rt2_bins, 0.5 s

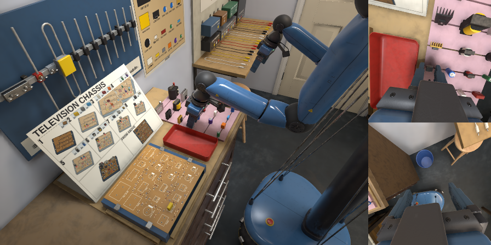R 456 -159 117, 30 0 -96, 0 -100 0, 94. L 506 310 49, 25 5 -97, 21 -98 0, 28. Base. Camera 64 842 707, 49 -53 -69, -76 -64 -4

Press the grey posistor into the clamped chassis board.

0 128 128 128 128 128 128 0 128 128 120 128 128 128 255 128 128 128
